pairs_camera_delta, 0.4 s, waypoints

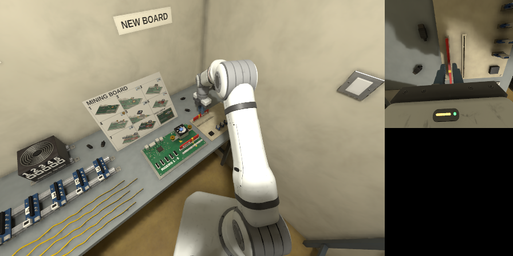R 57 -108 910, 0 63 78, 64 60 -48, 16. Base. Head 11 51. Camera 694, 0 -63 -78

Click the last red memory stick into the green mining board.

position x=+0 y=+17 z=+21 rotation rx=-0.5 ry=+0.0 rz=+0.0 | base forward=+0 left=+0 turn_left=+0.0
